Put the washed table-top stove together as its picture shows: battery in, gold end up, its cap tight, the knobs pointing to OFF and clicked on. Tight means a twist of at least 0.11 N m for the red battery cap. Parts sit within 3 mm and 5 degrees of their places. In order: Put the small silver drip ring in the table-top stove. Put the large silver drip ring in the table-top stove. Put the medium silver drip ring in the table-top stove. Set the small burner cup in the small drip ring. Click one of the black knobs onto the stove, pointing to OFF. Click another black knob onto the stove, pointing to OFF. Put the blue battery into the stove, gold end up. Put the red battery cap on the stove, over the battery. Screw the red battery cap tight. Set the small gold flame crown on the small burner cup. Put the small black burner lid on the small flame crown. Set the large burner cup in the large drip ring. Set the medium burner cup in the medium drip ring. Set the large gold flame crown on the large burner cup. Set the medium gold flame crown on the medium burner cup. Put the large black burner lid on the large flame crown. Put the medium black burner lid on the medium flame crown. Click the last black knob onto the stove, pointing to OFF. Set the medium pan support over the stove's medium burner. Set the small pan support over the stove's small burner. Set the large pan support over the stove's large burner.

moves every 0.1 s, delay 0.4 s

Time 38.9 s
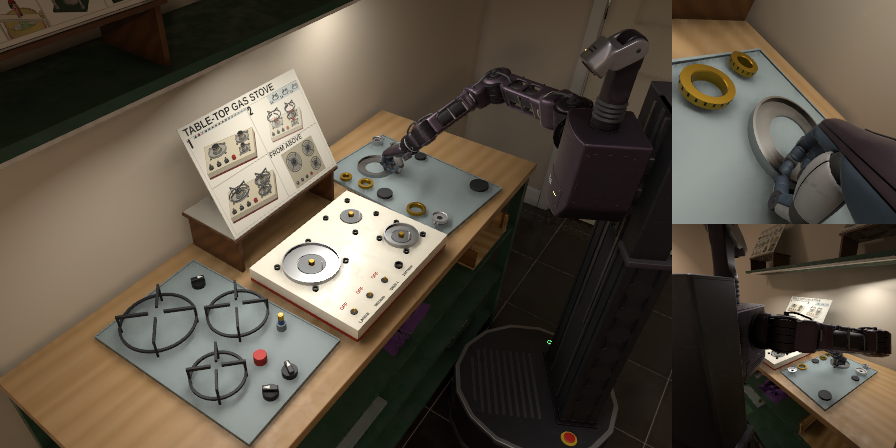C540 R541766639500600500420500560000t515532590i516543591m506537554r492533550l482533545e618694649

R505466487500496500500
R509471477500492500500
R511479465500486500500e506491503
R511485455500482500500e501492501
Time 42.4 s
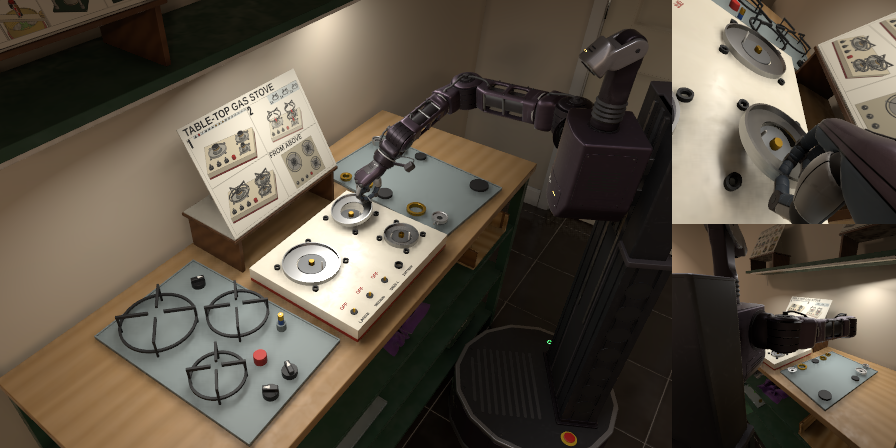C540 R519748577500600501408500460000t514533590i516544592m506538553r491535547l482535543e590689630

R501507499e499501499
R500504499
R500501499
hold
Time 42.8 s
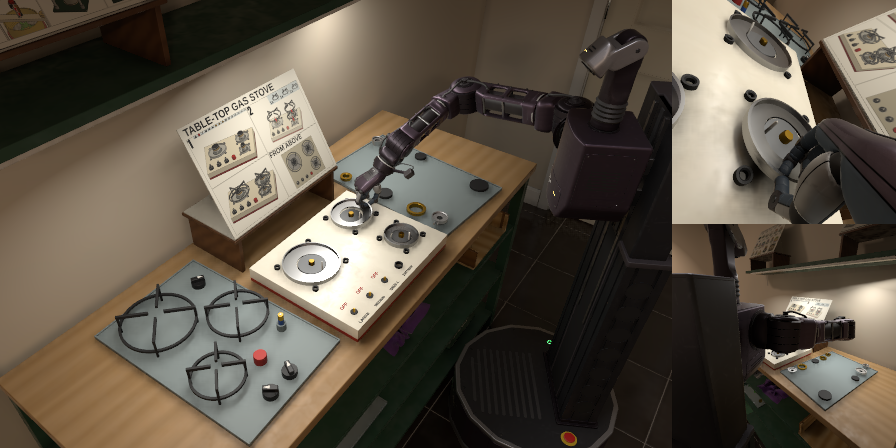C540 R519753577500600500408500460000t514533590i516543591m506538553r491535547l482535543e590692629

hold
R501500500t502510495i502490493r500501500
Rt501503499i501496498
Rt500499500i500501500r500499500
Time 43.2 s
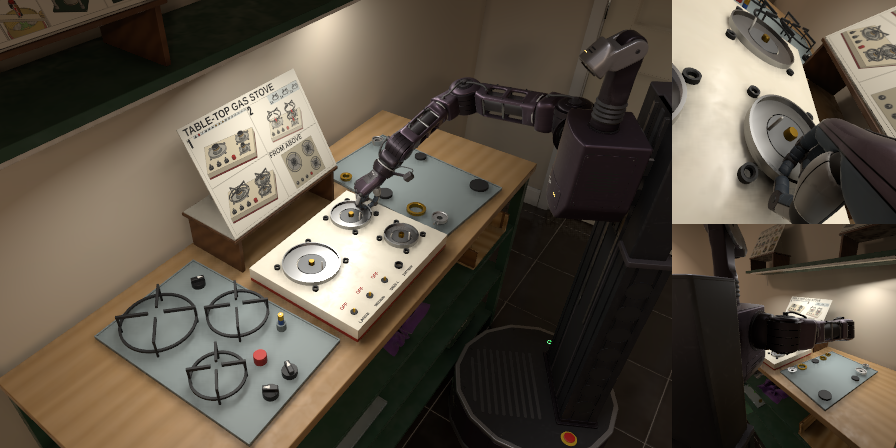C540 R519755577499600500408500460000t514533590i516543591m506538553r491535547l482535543e590692628

Rt500497500i500503500r500499500
Rt500494500i499506500
Rt500492500i499510500m500499504r500500503l500499503
Rt500496500i499507500m500500505r500499503
Ri499504500m500500506r500499506l501498505
R501498498m500500505l500500503
R501492499m500500504
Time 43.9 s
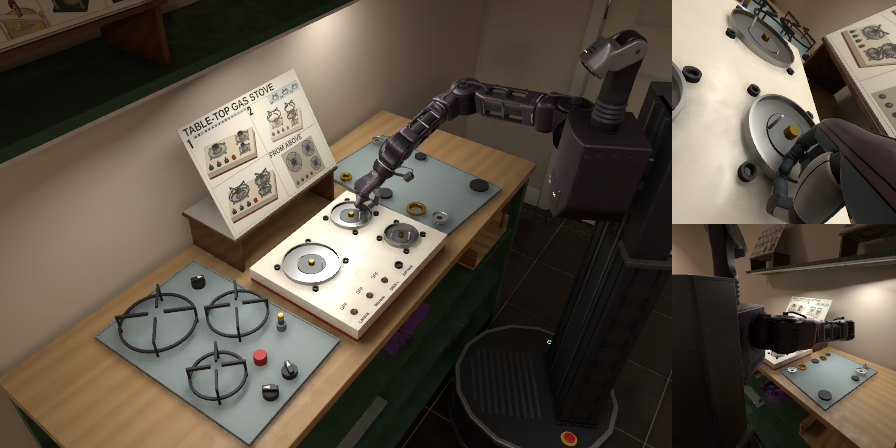C540 R519755577499600500408500460001t515529591i516547591m506538553r492534547l482535543e590693629

R501485499m500499503r500500502l500500501
R501482499l500500501
R501482499m500500502r500500502
R501489499l500500501
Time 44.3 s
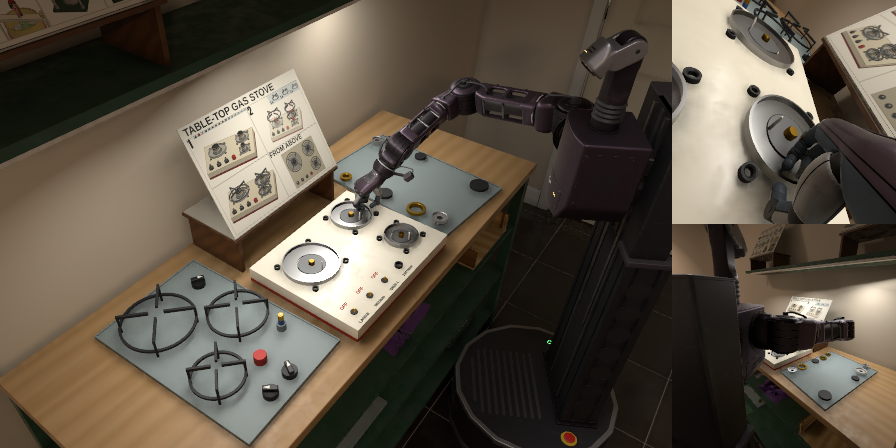C540 R519755577500600501408500460007t514526591i515553591m506537559r492533553l482534547e590692629

Rl501499502
R500499499
Rl500499501
hold
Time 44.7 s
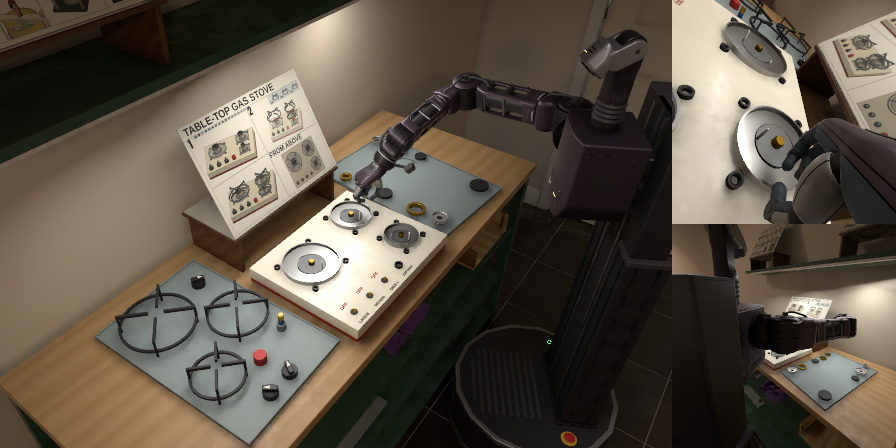C540 R519748577499600501408500460006t514526591i515553591m506536562r492533555l482534548e590689630

Rt500498503i499504505m499500503
Rt500488511i500515513m499504519
Rt500478514i503527513m498518535l501500500
Rt501470510i504530507m498546538
Rt500475504i504519502m498546525
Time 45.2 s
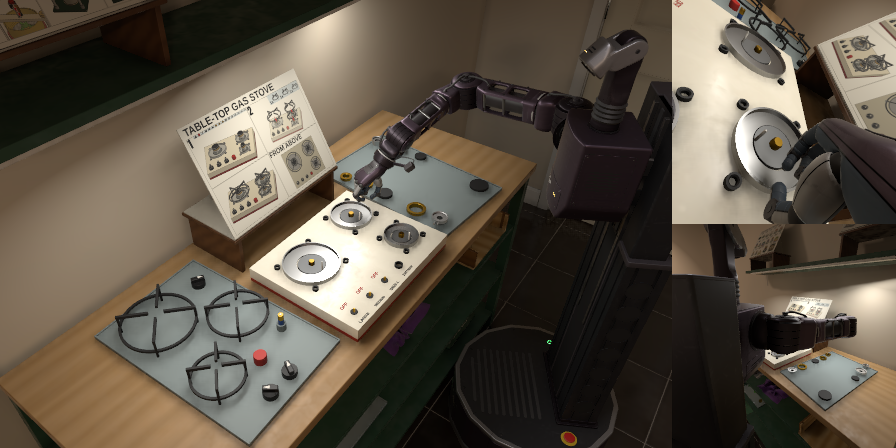C540 R519747577499600500408500460007t514526591i515553592m506537563r492533556l482533550e590689630

Rt498485499i503508500m502531509
Rt498492498i502503499m503517500
hold
hold
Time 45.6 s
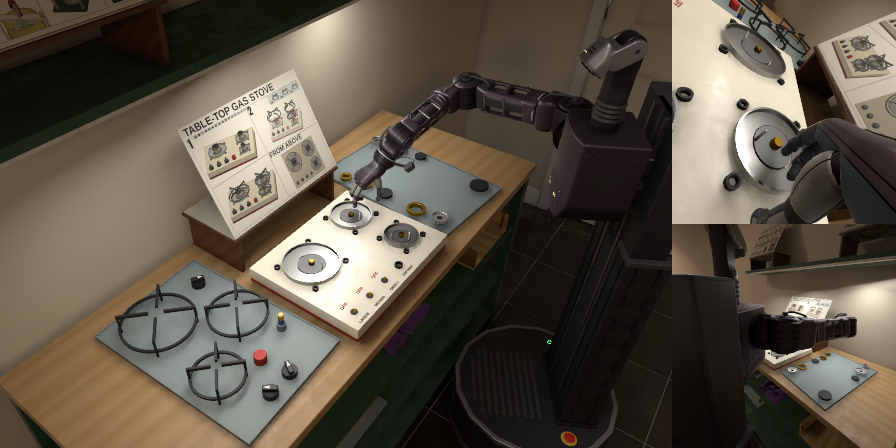C540 R519747577499600500408500460060t515501605i517583605m502563603r492533556l482533550e590689630

hold
hold
hold
R501494500t500506502i500497501m500496500
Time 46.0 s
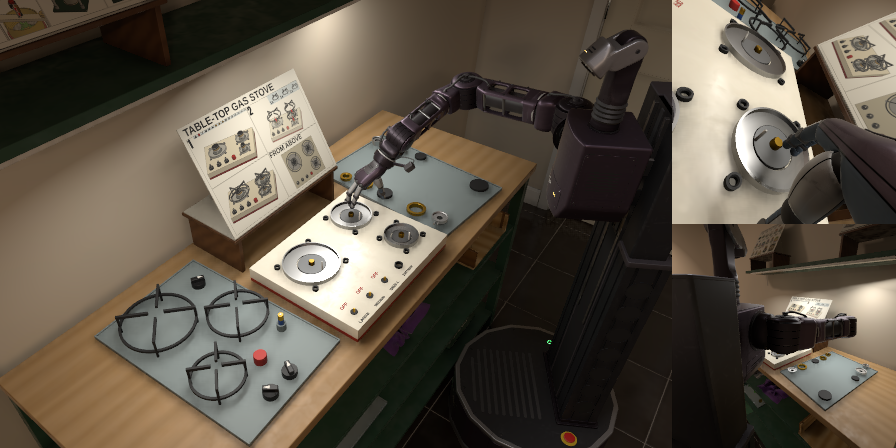C540 R519747577499600500408500460081t513490603i519588604m505589605r492533556l482533550e590689630

R502490504500501500500t500518502i500484501m500488500
R503489514500504500500
R504492526500507500500i500488500m500488500
R506497539500509500500t499502499m500490500e518494518
R508502550500512500500t499502499i500497500m500495500
R509504553500513500500i500499500m500499500
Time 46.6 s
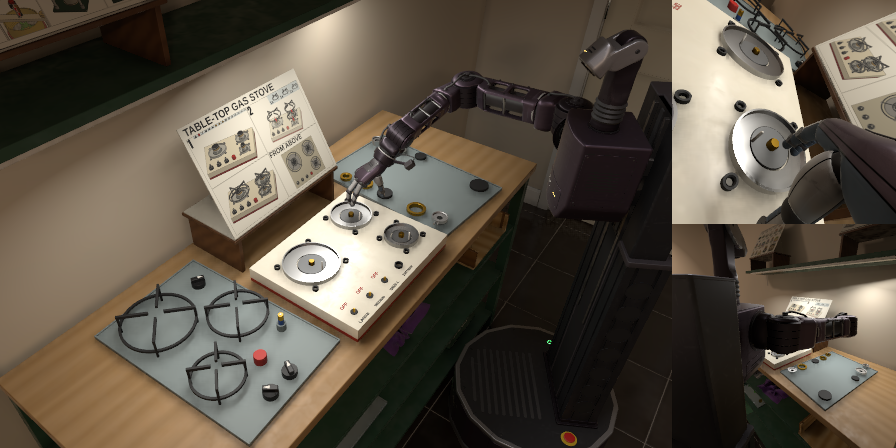C540 R519745578499600500408500461078t513494604i519584605m506585605r492533556l482533550e591688630

R508505554500513500500t500508500i500497500m500499500r500501499
R508504554500513500500t500501500i501500500m500499500r500501500
R508504554500513500500i501499500m500498500
R508504553500513499500m500498500e520500511
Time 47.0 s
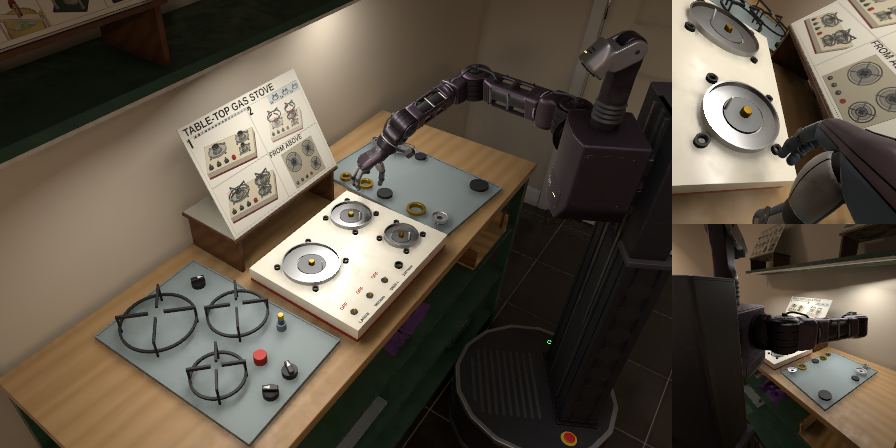C540 R521744595499600500403500474053t513506604i519572605m506572605r492533556l482533550e599686638

R508505554500513499500e517498509
R508505554501513500500e513499507
R508504554501513500500
R508504554501513500500
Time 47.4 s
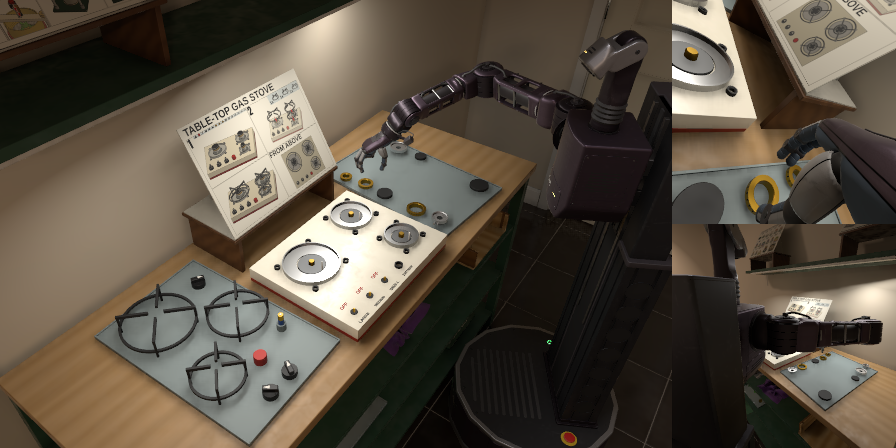C540 R525746619500600499400499494049t512510604i520571605m506572605r492534555l482533550e609687645

R508505554500513500500
R508504553500513500500
R508504552501513500500
R507504550501512500500
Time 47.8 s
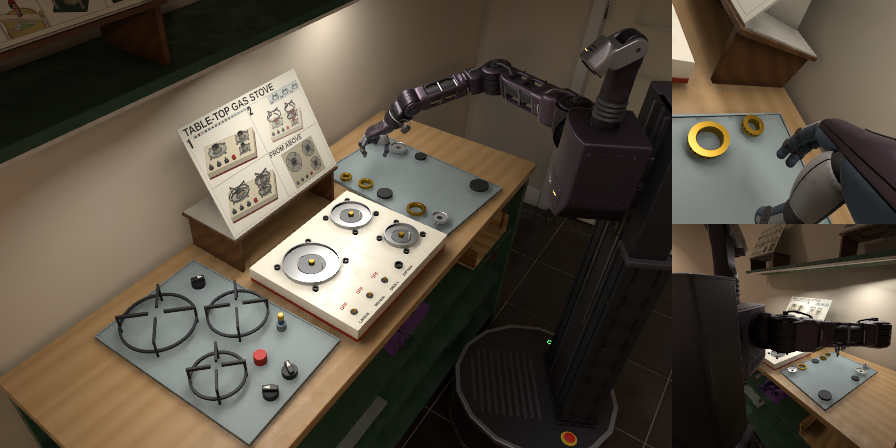C540 R528748643500600499401500513049t512508604i520570605m506570605r492534555l482533550e616687649

R506504545501511500500
R505503532501508501500
R503503518501505501500
R501501508
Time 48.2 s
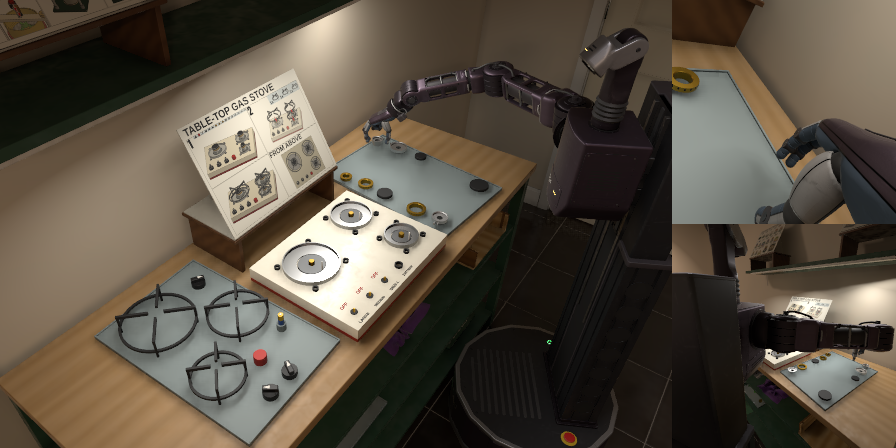C540 R531751667501600499406501533049t512508604i520570605m506570605r492534555l482533550e617689649

hold
hold
R501499498
hold
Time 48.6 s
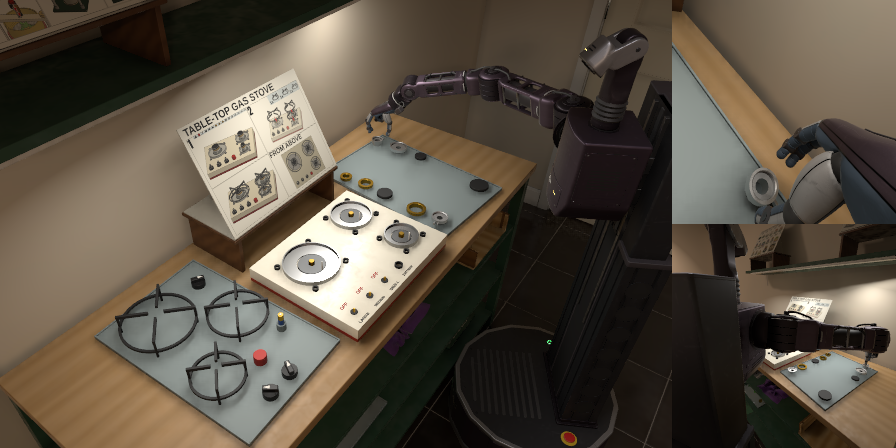C540 R533753683500600499410500544049t512508604i520570605m506570605r492534555l482533550e614692647

hold
hold
hold
hold
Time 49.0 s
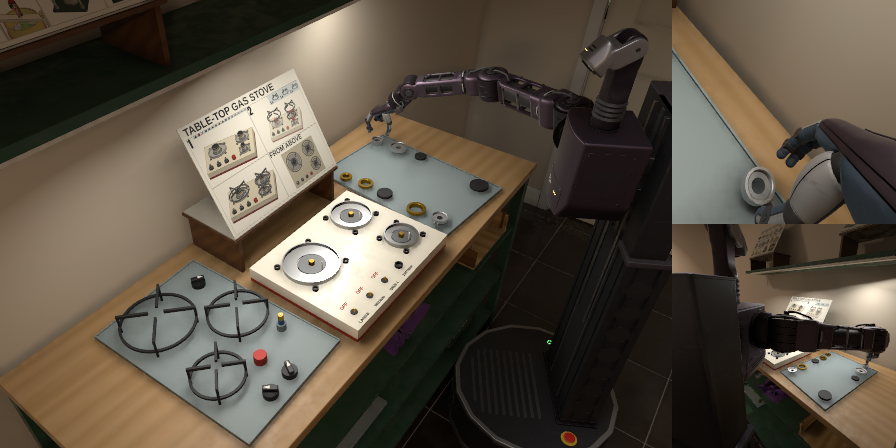C540 R533753683500600500411500545049t512508604i520570605m506570605r492534555l482533550e614692647

R500498498
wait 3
R501500499500503500500
R501500499500507500500e499495500
R501500498500512499500
R500499498500516500500
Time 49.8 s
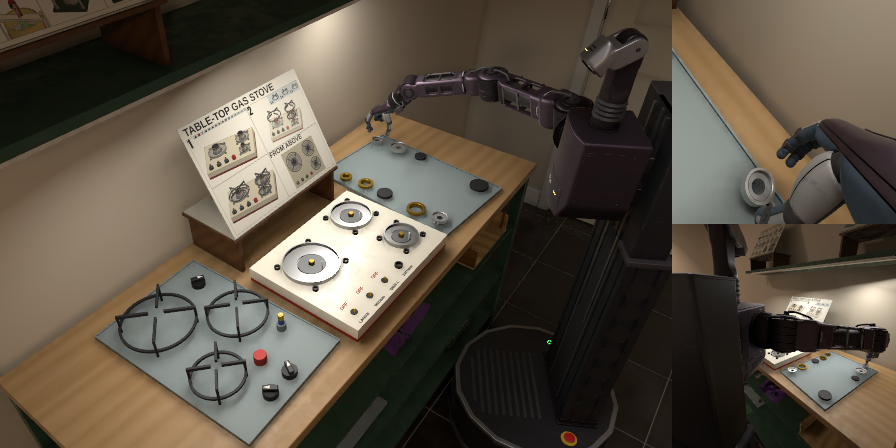C540 R533753683500600500410500545049t512508604i520570605m506570605r492534555l482533550e614692647

R500499498500518500500
R500500499500519500500
R500501498501519500500
R500500498501519500500
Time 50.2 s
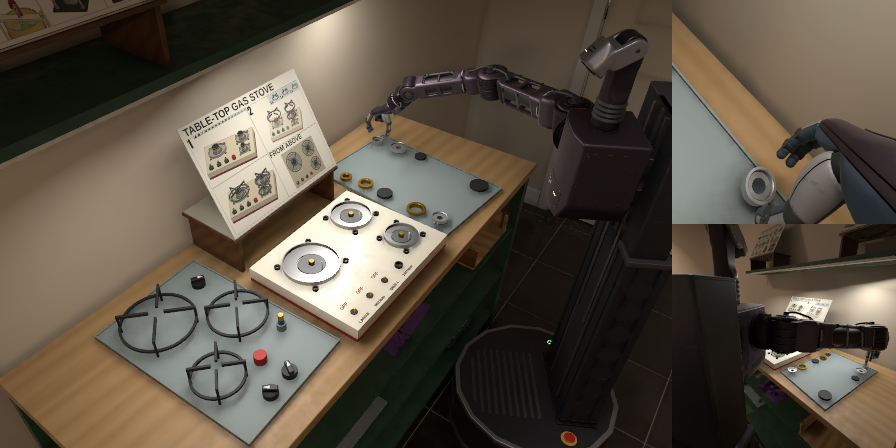C540 R533753683500600500416501554049t512508604i520570605m506570605r492534555l482533550e613691647

R500500499500519500500
R500500498500519500500
R500501498500519500500
R500502498500519499500
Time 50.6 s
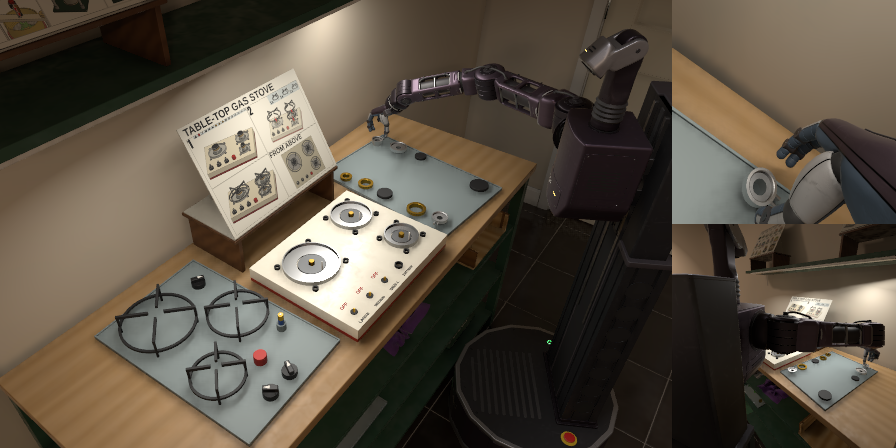C540 R532753683500600500434500575049t512508604i520570605m506570605r492534555l482533550e610690646

R501502499500519499500
R501502498501517500500
R501502498501513500500
R500503499500509500500
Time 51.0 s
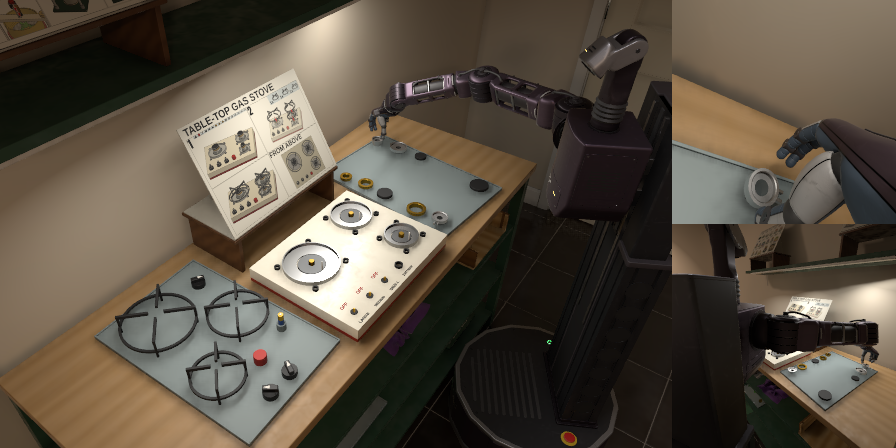C540 R532754683500600500458500591049t512508604i520570605m506570605r492534555l482533550e605690643

R500507499
R501511499t500506500i500495500m500495500
R501510499
R501506499i500495500m500495500
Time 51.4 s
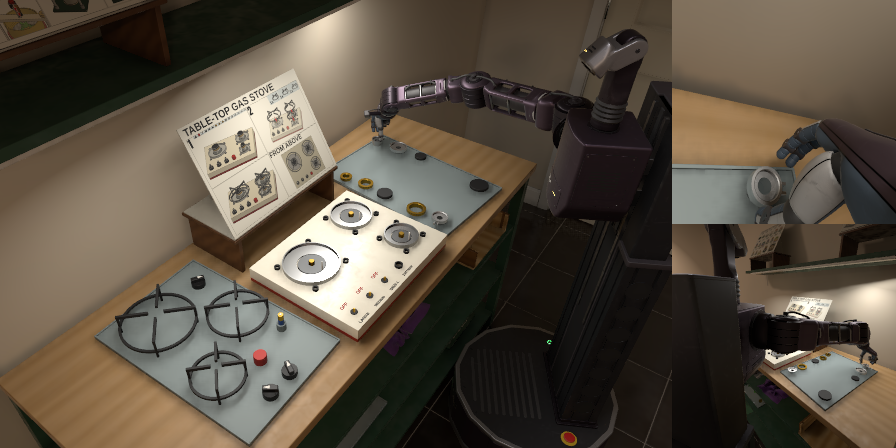C540 R532755682500600500482500598049t512508604i520570605m506570605r492534555l482533550e599692638

Rt500504500i500495500m500495500
R501500498t500504500i500495500m500495500
Ri500495500m500495500
R501500499t501500500i500495500m500494500
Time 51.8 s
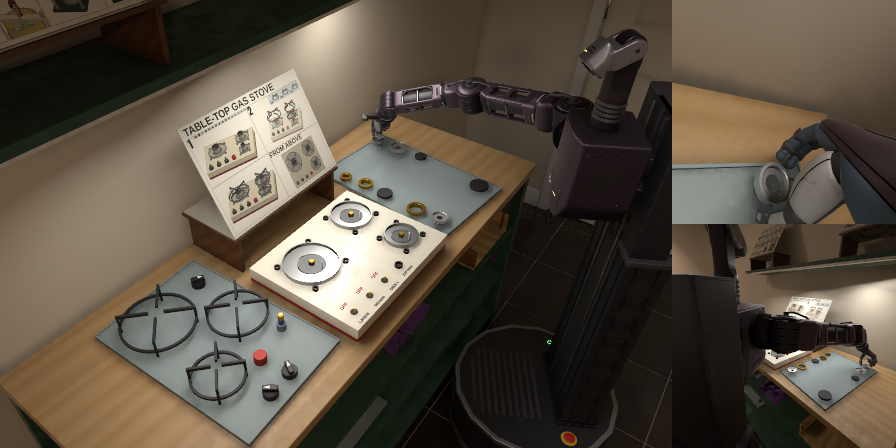C540 R532759683500600499486501599042t512512604i520567605m506567605r492534555l482533550e597696635

Rt500502500i499499500m500498499
Rt501509499i499497500m500497499r500500498l500500499
Rt501516497i499496499m500496498l500500498
Rt501517497i499494499m500495498r500500497
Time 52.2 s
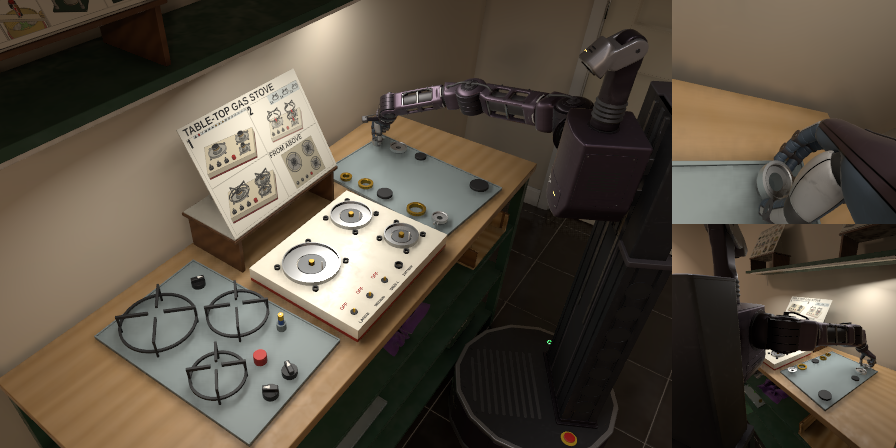C540 R532760682500600500486500599034t512515604i520562605m505562606r492534555l482533550e597696635

Rt501516497i499492498m499492498l501500498
Ri499491498r500500498l501500498
Rr500500498
Rr500500498l500500498
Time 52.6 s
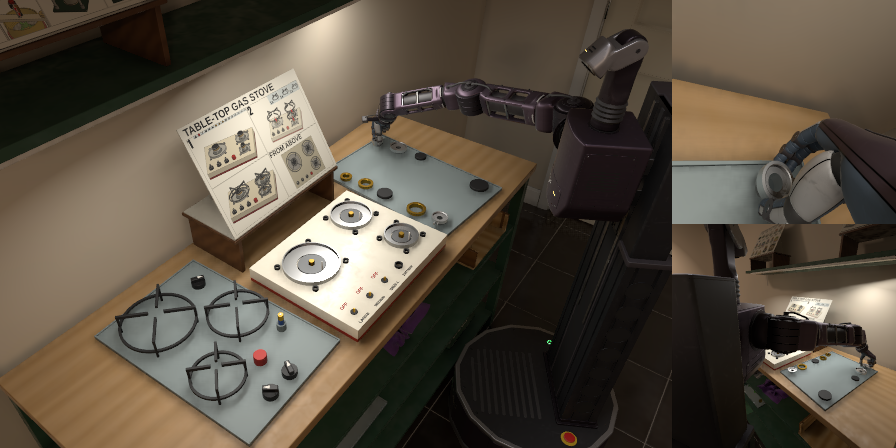C540 R532760682500600500486500599032t513516604i520561606m506561605r492534554l482533549e596696634

hold
Rt500516497r500500498l500500498
hold
hold
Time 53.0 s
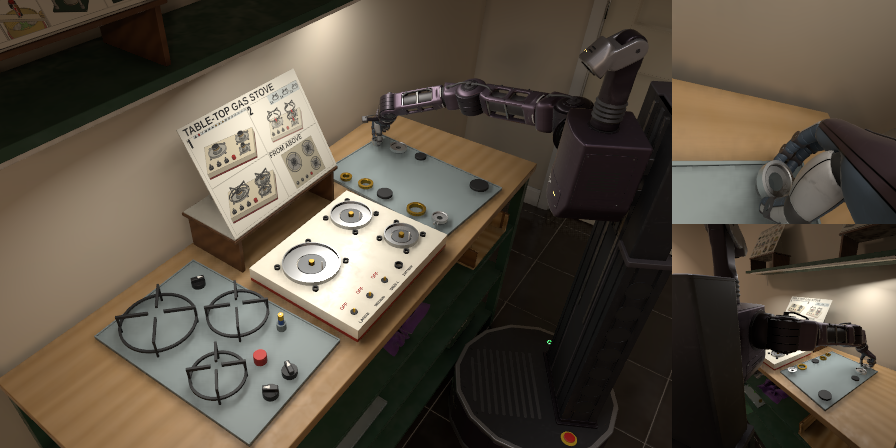C540 R532761682500600500486500599031t513517604i520561605m505560605r492534551l483533547e596696634

R502490500r500501498l500501499
R502480500e504485507
R501476499
R501477498
R501486498
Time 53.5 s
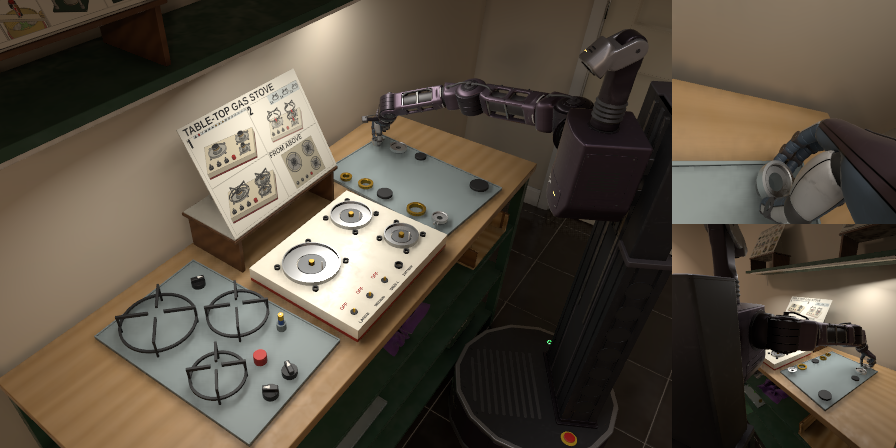C540 R532760682500600500486500599031t512517605i520561605m505560605r492534549l482533545e596696634

Rr499501499l500501499
hold
R501499499
B501501499
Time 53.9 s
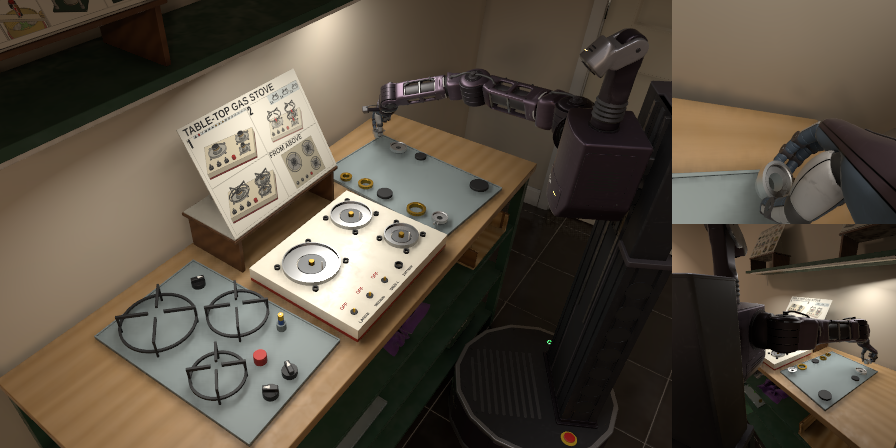C540 R532751682500600500486500599031t512517605i520561605m505560605r492535548l482534544e599690637

B504508493
B510521483
B517534473
B522544465
B524547462
